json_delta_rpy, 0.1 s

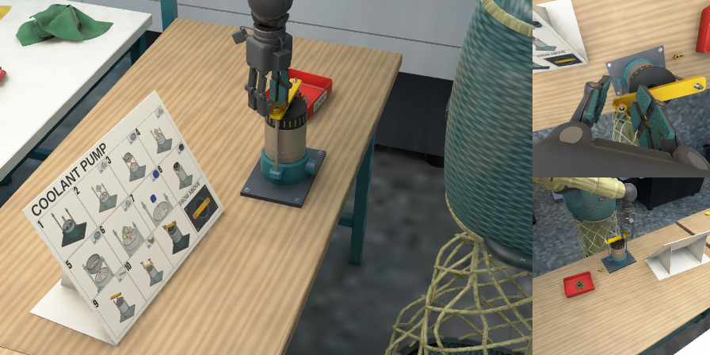R 565 -5 232, 1 0 -100, -54 -84 0, 44. Camera 122 1357 1131, 25 -75 -61, -95 -31 0

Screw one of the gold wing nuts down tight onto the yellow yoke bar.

{"arm": {"position": {"x": -3.7, "y": -1.7, "z": -2.0}, "rotation": {"roll": 0.1, "pitch": 0.4, "yaw": 0.4}}}
